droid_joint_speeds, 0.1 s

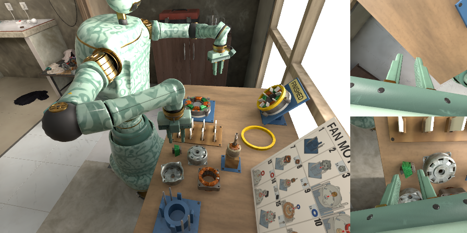R joints 121 79 -111 127 -121 102 -86, 405 -348 82, 1 1 -100, 98 21 1, 34. L joints 91 35 -72 99 127 -129 -128, 532 161 100, 0 0 -100, -82 -57 0, 24. Torso joints 221. Base. Camera 534 -807 593, -20 74 -64, 98 21 -7

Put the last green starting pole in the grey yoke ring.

[-0.04, 0.00, 0.00, 0.00, -0.01, -0.04, 0.02, 0.69, 0.01, 0.00, -0.01, 0.02, 0.01, 0.00, 0.02, 0.78, 0.000, 0.000, 0.000, 0.00]
